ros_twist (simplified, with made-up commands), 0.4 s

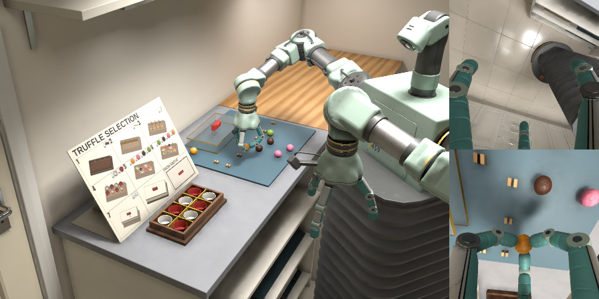R 268 -513 909, 0 0 -100, -30 95 0, 21, tips 0 -19 132, 15 8 132, -16 10 132. L 409 192 1158, 0 0 -100, 0 -100 0, 142, tips 0 82 147, 71 -41 147, -71 -41 147. Base. Camera 946 860 1786, -34 -79 -50, -92 40 0

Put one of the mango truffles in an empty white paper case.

right_twist: {linear: {x: 0.083, y: 0.074, z: 0.034}, angular: {x: 0.00, y: 0.00, z: -0.17}}
right_gripper: {position: 0.006}
right_thumb: {thumb_x: 0.000, thumb_y: 0.000, thumb_z: 0.000}
right_index: {index_x: 0.000, index_y: 0.000, index_z: 0.000}
right_middle: {middle_x: 0.000, middle_y: 0.000, middle_z: 0.000}
left_twist: {linear: {x: 0.000, y: 0.000, z: 0.000}, angular: {x: 0.00, y: 0.00, z: 0.00}}
left_gripper: {position: 0.142}
left_thumb: {thumb_x: 0.000, thumb_y: 0.000, thumb_z: 0.000}
left_index: {index_x: 0.000, index_y: 0.000, index_z: 0.000}
left_middle: {middle_x: 0.000, middle_y: 0.000, middle_z: 0.000}
cmd_vel: {linear: {x: 0.000, y: 0.000}, angular: {z: 0.000}}
